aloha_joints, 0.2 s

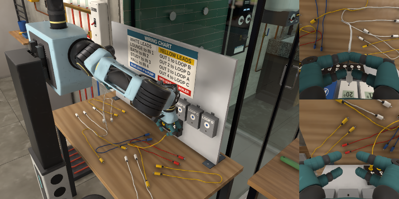R joints 30 81 -60 121 66 -67 -48, 355 -339 203, 4 0 -100, 0 100 0, 24, tips 19 -20 109, 19 20 109, -19 20 109, -19 -21 109. L joints 40 45 -65 130 54 -97 -16, 331 116 254, 3 -5 -100, -1 100 -5, 0, tips 19 5 108, 19 -6 108, -19 -11 107, -19 12 107. Torso joints 923. Base. Camera -283 -987 884, 55 68 -49, 78 -63 1
[0.697, 0.782, -1.135, 2.266, 0.946, -1.695, -0.276, 0.00, 0.019, 0.005, 0.108, 0.019, -0.006, 0.108, -0.019, -0.011, 0.107, -0.019, 0.012, 0.107, 0.527, 1.421, -1.045, 2.103, 1.150, -1.177, -0.844, 0.21, 0.019, -0.020, 0.109, 0.019, 0.020, 0.109, -0.019, 0.020, 0.109, -0.019, -0.021, 0.109, 0.923, 0.000, 0.000, 0.000]

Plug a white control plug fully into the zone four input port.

[0.667, 0.597, -1.275, 2.005, 0.765, -1.611, -0.299, 0.00, 0.019, -0.007, 0.097, 0.019, 0.012, 0.091, -0.019, 0.007, 0.091, -0.019, -0.006, 0.092, 0.527, 1.419, -1.045, 2.101, 1.151, -1.176, -0.846, 0.21, 0.019, -0.021, 0.109, 0.019, 0.020, 0.109, -0.019, 0.020, 0.109, -0.019, -0.020, 0.109, 0.923, 0.000, 0.000, 0.000]
